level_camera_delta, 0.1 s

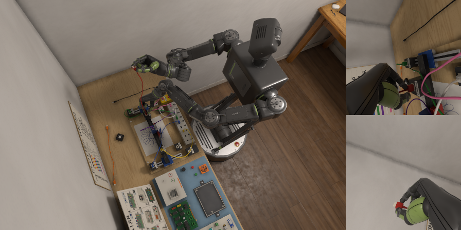R -124 838 556, -70 -39 -60, -65 0 76, 5, tips 17 32 124, 15 60 126, 6 45 66, -10 42 59, -21 40 53. L -116 1294 556, -13 75 -65, 91 -17 -38, 1, tips 15 -33 124, 16 -55 125, 6 -44 72, -10 -41 62, -21 -39 56. Base. Camera 1424, 3 92 38, 100 -3 0

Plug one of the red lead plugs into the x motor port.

R495511494508495491495t501507498i501492498m500500500r500500499l500500500 L502494504502504502513t501506499i498483499m500500501r500500502l500500502
